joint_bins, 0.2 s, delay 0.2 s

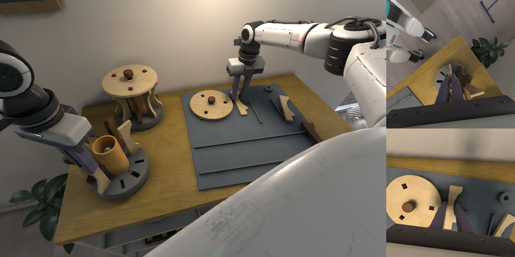R joints 86 53 -105 49 101 -75 18, 537 -525 40, 0 0 -100, -40 -92 0, 28. L joints 105 22 -105 99 103 -79 26, 434 62 156, 0 0 -100, 74 67 0, 7. Torso joints 379. Base. Head -32 50. Camera 133 -41 533, 54 -34 -77, -53 -85 0

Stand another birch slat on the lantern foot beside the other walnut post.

126 127 128 127 128 129 128 56 128 128 128 128 128 128 128 0 128 128 128 128 128 128
